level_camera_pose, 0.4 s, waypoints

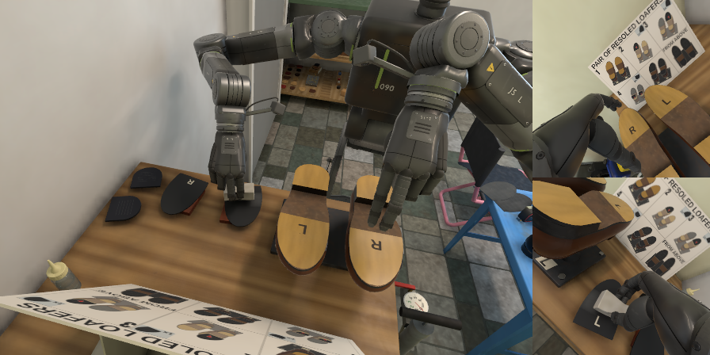R -47 524 494, -1 100 0, 0 0 -100, 18, tips 15 28 125, 24 62 126, 7 61 126, -9 41 65, -21 39 58. L 197 347 327, 0 100 0, 36 0 93, 96, tips 15 12 123, 23 -106 124, 6 -106 125, -10 -40 66, -21 -39 60. Base. Camera 578, 3 70 71, 100 -4 0
R488631373499600500500500400018t500500500i500500500m500500500r500500500l500500500 L549587332500600500536500593096t500500500i500500500m500500500r500500500l500500500 B500500500

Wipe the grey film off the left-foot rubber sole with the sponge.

R494631373499600500505500400003t500505499i500498499m500497499 Ll500500501
